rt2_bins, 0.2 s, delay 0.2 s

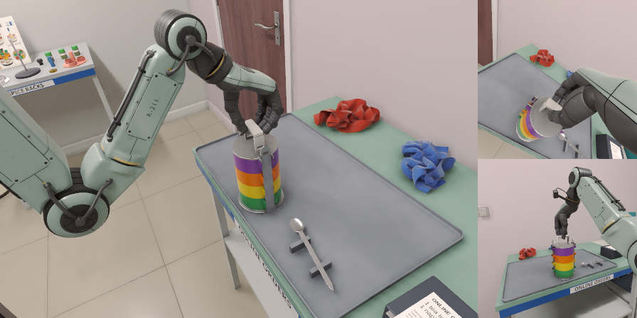R 531 -75 230, 1 3 -100, 97 -26 0, 21, tips 21 35 149, 27 76 150, 6 74 150, -17 72 145. Base. Camera 129 -539 604, 48 63 -61, 73 -67 -12

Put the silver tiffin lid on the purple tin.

0 128 128 128 128 128 128 193 128 124 128 128 133 128 128 132 128 128 132 128 128 128 128
